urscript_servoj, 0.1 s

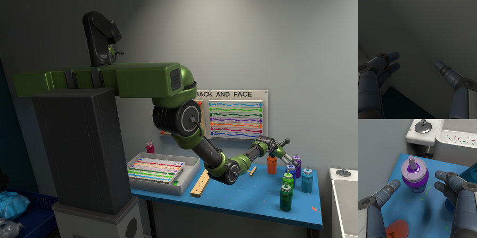R joints 22 32 63 1 -36 119, 739 -564 85, 25 -69 -68, -94 -34 0, 64, tips 0 -41 146, 12 40 146, -12 40 146. L joints 20 62 101 0 -80 0, 757 464 775, 80 29 53, 50 18 -85, 65, tips 0 41 145, 12 -41 146, -12 -41 146. Torso joints 644. Base. Camera -678 -573 805, 87 39 -30, 38 -92 -10
servoj([0.3822, 0.5557, 1.1002, 0.0216, -0.6306, 2.0848]) # right
rq_move(125) # right
set_thumb([0.000, -0.041, 0.146]) # right
set_index([0.012, 0.040, 0.146]) # right
set_middle([-0.012, 0.040, 0.146]) # right
servoj([0.3491, 1.0799, 1.7552, 0.0034, -1.3998, -0.0025]) # left
rq_move(123) # left
set_thumb([0.000, 0.041, 0.145]) # left
set_index([0.012, -0.041, 0.146]) # left
set_middle([-0.012, -0.041, 0.146]) # left
set_torso([0.644])
set_base([0.000, 0.000, 0.0000])

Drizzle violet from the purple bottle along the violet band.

servoj([0.3997, 0.5854, 1.0151, 0.0539, -0.5735, 2.0475]) # right
rq_move(158) # right
set_thumb([0.000, -0.029, 0.145]) # right
set_index([0.012, 0.028, 0.146]) # right
set_middle([-0.012, 0.028, 0.146]) # right
servoj([0.3497, 1.0797, 1.7563, 0.0039, -1.4003, -0.0022]) # left
rq_move(121) # left
set_thumb([0.000, 0.042, 0.145]) # left
